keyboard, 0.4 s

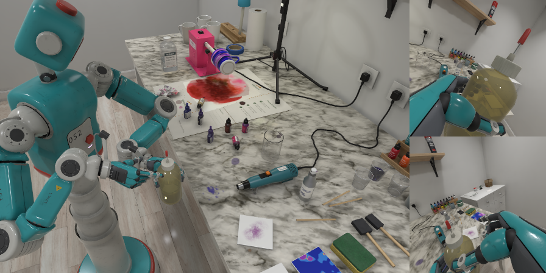R -126 482 472, 63 42 65, 72 0 -69, 47, tips 10 -8 81, 10 69 82, 4 29 49, -7 27 43, -15 26 40. L -85 568 510, 43 16 -89, -90 5 -43, 54, tips 11 8 81, 14 -56 83, 2 -55 84, -8 -56 81, -18 -60 72. Camera 759, 0 64 77, 100 0 0

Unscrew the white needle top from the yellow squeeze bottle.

R> d4 f5 w7 e2 x10 thumb 0 7 1 index -1 -5 1 L> s1 x15
